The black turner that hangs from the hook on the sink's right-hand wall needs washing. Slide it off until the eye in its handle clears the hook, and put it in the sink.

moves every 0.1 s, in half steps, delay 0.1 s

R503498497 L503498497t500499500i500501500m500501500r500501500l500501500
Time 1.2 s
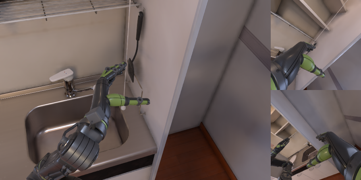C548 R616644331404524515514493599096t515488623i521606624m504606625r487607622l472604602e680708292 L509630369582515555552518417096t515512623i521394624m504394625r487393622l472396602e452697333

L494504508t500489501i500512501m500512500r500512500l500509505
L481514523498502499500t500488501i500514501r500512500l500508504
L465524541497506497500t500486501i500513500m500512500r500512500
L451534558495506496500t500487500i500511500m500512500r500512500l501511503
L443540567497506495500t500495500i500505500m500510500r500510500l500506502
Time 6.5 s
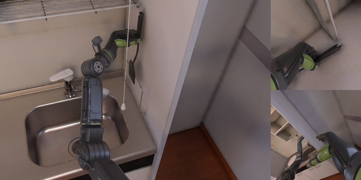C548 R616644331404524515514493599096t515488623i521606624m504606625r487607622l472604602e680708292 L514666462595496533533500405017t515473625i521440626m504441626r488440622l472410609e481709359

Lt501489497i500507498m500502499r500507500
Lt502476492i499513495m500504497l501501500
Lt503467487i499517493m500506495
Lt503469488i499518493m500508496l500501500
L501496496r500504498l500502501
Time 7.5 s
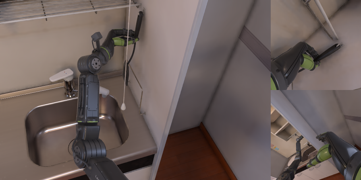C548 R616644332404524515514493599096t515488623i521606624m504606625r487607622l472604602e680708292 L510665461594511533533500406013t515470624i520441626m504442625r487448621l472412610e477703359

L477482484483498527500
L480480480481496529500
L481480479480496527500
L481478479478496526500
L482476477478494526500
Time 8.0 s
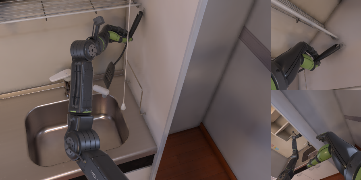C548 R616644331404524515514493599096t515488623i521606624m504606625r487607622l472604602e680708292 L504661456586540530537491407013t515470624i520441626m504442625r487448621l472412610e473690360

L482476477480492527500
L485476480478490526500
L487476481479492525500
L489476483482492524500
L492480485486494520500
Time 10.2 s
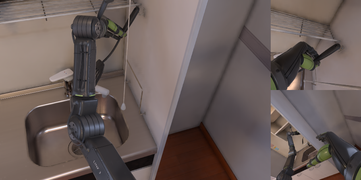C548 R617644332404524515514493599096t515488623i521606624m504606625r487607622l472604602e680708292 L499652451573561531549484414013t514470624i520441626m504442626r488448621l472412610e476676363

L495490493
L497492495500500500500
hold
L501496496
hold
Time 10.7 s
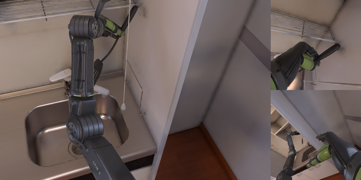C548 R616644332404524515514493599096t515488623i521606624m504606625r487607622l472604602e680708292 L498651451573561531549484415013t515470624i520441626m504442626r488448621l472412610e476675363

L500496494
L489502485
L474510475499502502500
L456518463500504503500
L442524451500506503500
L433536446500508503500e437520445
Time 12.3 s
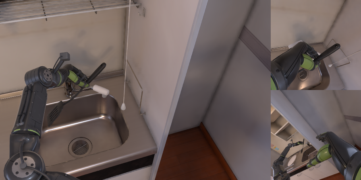C548 R616644332404524515514493599096t515488623i521606624m504606625r487607622l472604602e680709292 L466701427571570508526484405013t514470624i520441626m503442626r488448621l472412610e446668324

L479592482498516509500
L481596482498516509500
L483596486498514506500t501472489i500520491r500501500
L486598488496514507500
L491598492498516509500
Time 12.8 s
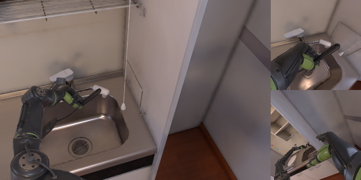C548 R616644331404524515514493599096t515488623i521606624m504606625r487607622l472604602e680709292 L461726423568573498515483402013t514470624i519441626m503442626r488448621l472412610e446672327

L497598495498516509500
L498600496498516509500
L501600498498516509500
L504600501498516509500
L507598501497514510500
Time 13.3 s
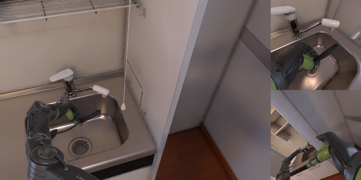C548 R616644332404524515514493599096t515488623i521606624m504606625r487607622l472604602e680709292 L460757422560578485499482402013t514470624i518441626m503442626r488448622l472412610e454688340

L510594501497512513500e544578537
L516586500497510519500
L521578497498506524500
L526558501500502528500
L527550499500500531500
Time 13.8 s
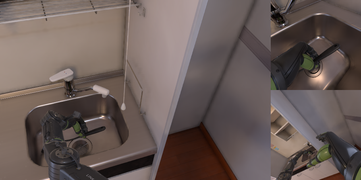C548 R616644332404524515514493599096t515488623i521606624m504606625r487607622l472604602e680709292 L464780422544587478495478403013t513470624i518441625m503442626r488448622l472412610e461700345

L524548499500500531500
L523548501500500531500
L520548501500500528500
L514542499499500526500
L510530498499500520500
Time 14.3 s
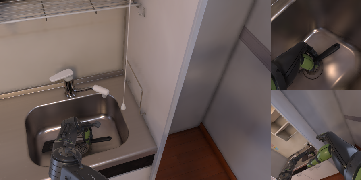C548 R616644332404524515514493599096t515488623i521606624m504606625r487607622l472604602e680709292 L468794423521595478501477403013t513470624i518441625m503442626r488448622l472412610e462701346

L507520498500500513500
L504508498501500508500
L501500498
Li502521491m501510494r499500500
hold
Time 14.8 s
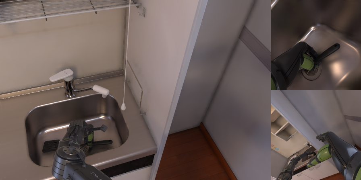C548 R616644332404524515514493599096t515488623i521606624m504606625r487607622l472604602e680708292 L468798423512597478503477403013t514470624i519441626m503442626r488448622l472412610e464702348

Li499518493
Lt503470489i493508497m501509496
L501498498
L501500498t505469488i496512495
L501502496t504472489i497517493m501510495
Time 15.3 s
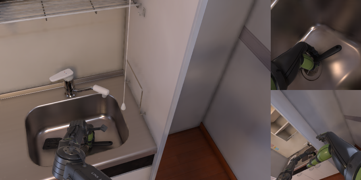C548 R616644332404524515514493599096t515488623i521606624m504606625r487607622l472604602e680709292 L468798423512597478503477403013t514470624i522441626m503442625r487447622l472412610e464702348

L501504496
L501504498i498519492
L501504498
L500502497
L500502497
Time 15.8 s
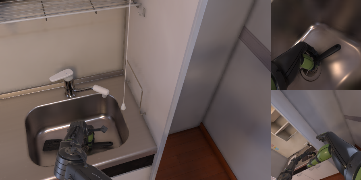C548 R616644332404524515514493599096t515488623i521606624m504606625r487607622l472604602e680709292 L468800423512597477503477403013t514470624i521441626m503442625r487448622l472412610e465704348

L501504498
L501504498
L503496497
hold
L501496498
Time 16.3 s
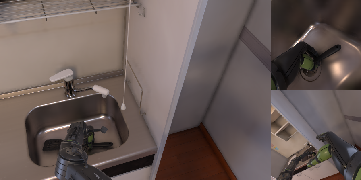C548 R616644331404524515514493599096t515488623i521606624m504606625r487607622l472604602e680709292 L469801423512597478503477403013t514470624i521442626m503442625r487448622l472412610e466705348

hold
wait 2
Lt502482495i499511496m501506498
Lt500497499i500502499m500501499l500499500
Lt500502500i500498500m500498500r500498500l500498499
Lt500503500i500496500m500496500r500496500l500496499
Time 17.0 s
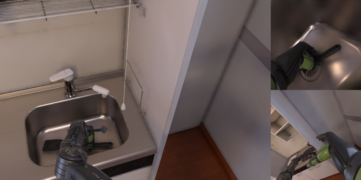C548 R616644332404524515514493599096t515488623i521606624m504606625r487607622l472604602e680708292 L469801423512597477503477403016t514472625i521441626m503442625r487448622l471412610e465704348

Lt500506500i500490500m500490500r499487501l501494498
Lt501518499i500482499m500479500r498477501l500492497
Lt501527500i500462498m500475501r498466500l501493497
Lt501524500i499460496m500474500r500474500l500490495
Lt500514500i499464495m501476501r502485500l501493496
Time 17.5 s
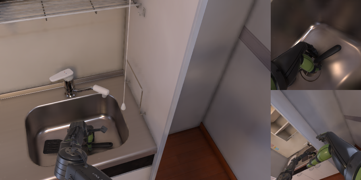C548 R617644331404524515514493599096t515488623i521606624m504606625r487607622l472604602e680708292 L468800423512597478503477403050t515489625i521424625m503424625r485423623l471403606e465704348

L503506497498500499500i499474493m501478499r501490499l501496498
Li500496500m501478500r502489498l501498499
Li501512504m500477499r502489498
Li501516506m500477499r502489498
Li500511503m499481499r500496499l500501500
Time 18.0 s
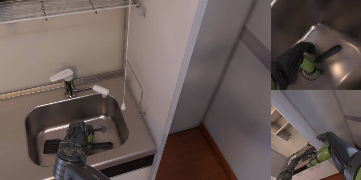C548 R617644331404524515514492599096t515488623i521606624m504606625r487607622l472604602e680709292 L468799423512597479504478402089t515504624i521392622m505407624r488403621l472396602e465703348

Lr499502501l500503502
Ll500504502
L502504494r500503501l500504502
L501490496m499488500l500504502
L501468496m500491500l500503502
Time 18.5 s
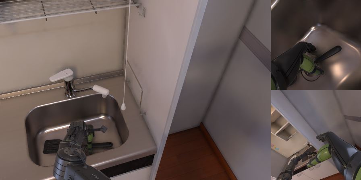C548 R617644331404524515514493599096t515488623i521606624m504606625r487607622l472604602e680709292 L468798423512597480503479402089t515504624i521403625m504397624r487402622l472400605e464703348

L500440497m500503501
L496416492502500501500m500512502l500501500
L496400486506500502500m500513501
L494396482509500502500
L491398479510500503500m500504500l500497499
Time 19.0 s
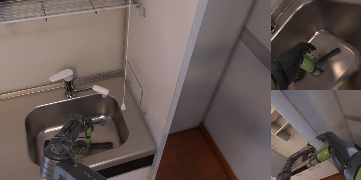C548 R616644332404524515514493599096t515488623i521606624m504606625r487607622l472604602e680708292 L467782422511597480503479402087t515503624i521403625m504399625r488403622l472405607e456691342

L488400474515500504500
L487402468519500505500
L487400466522500508500
L487402463522500508500e475442427
L487404466520500507500e481450426
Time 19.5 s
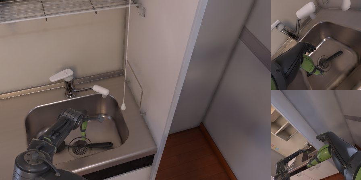C548 R616644332404524515514493599096t515488623i521606624m504606625r487607622l472604602e680709292 L463753415505600498504498400086t515504624i521403625m504403625r488403622l472403606e445670322

L486410467519500505500
L488422471516502506500
L492440478515502504500
L497460485510500503500
L498480493
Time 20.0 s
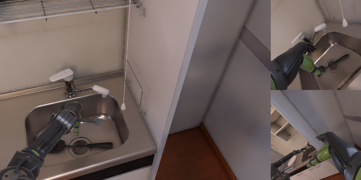C548 R616644331404524515514493599096t515488623i521606624m504606625r487607622l472604602e680709292 L460733409500599513503513401085t515504624i521403625m504403625r488403622l472403606e443662309

hold
hold
hold
hold
hold
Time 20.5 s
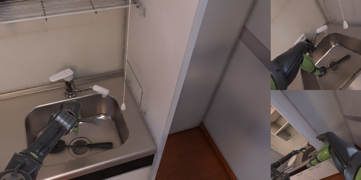C548 R616644332404524515514493599096t515488623i521606624m504606625r487607622l472604602e680709292 L459731408499599515503515401085t515504624i521403625m504403625r488403622l472403606e443661307

hold
hold
hold
hold
hold
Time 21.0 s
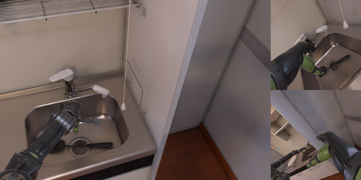C548 R616644331404524515514493599096t515488623i521606624m504606625r487607622l472604602e680709292 L459731408499599515504515401085t515504624i521403625m504403625r488403622l472403606e443661307

hold
hold
hold
hold
hold
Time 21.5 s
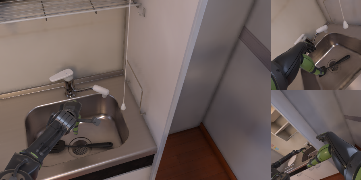C548 R616644331404524515514493599096t515488623i521606624m504606625r487607622l472604602e680709292 L459731408499599515504515401085t515504624i521403625m504403625r488403622l472403606e443661307

done
